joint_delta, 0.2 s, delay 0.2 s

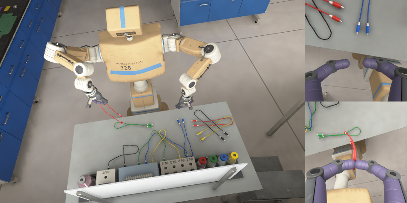R joints 142 24 -125 101 -71 51 -91, 352 -231 377, -13 5 -99, -34 -94 -1, 0, tips 0 -9 131, 0 5 132. L joints 113 39 -126 111 -65 16 -98, 337 295 171, -13 -3 -99, 24 -97 0, 21, tips 0 19 130, 0 -19 131. Torso joints 569. Base. Camera 1030 91 1312, -56 -1 -83, 12 99 -9

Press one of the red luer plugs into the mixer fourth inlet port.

Rt500506496i500493496 L500500500500500500500501t500500500i500500500
